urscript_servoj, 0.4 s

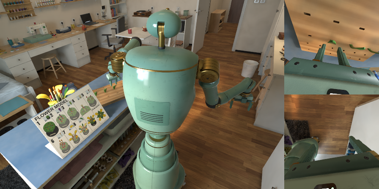R joints 25 11 48 85 39 -133 -2, 349 -558 43, 0 -1 -100, 0 -100 1, 110. L joints 100 -1 134 101 -54 -44 126, 390 491 98, 19 22 -96, -76 65 0, 38. Torso joints 379. Base. Camera -783 -187 876, 78 27 -57, 29 -95 -5
servoj([0.4432, 0.1869, 0.8368, 1.4843, 0.6880, -2.3272, -0.0278]) # right
rq_move(0) # right
servoj([1.7465, -0.0255, 2.3391, 1.7666, -0.9479, -0.7641, 2.2013]) # left
rq_move(167) # left
set_torso([0.379])
set_base([0.000, 0.000, 0.0000])

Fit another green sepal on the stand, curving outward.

servoj([0.4458, 0.1862, 0.8385, 1.4869, 0.6891, -2.3321, -0.0268]) # right
servoj([1.7326, -0.0330, 2.3280, 1.7624, -0.9334, -0.7830, 2.2120]) # left
set_torso([0.378])
set_base([0.000, 0.000, 0.0002])
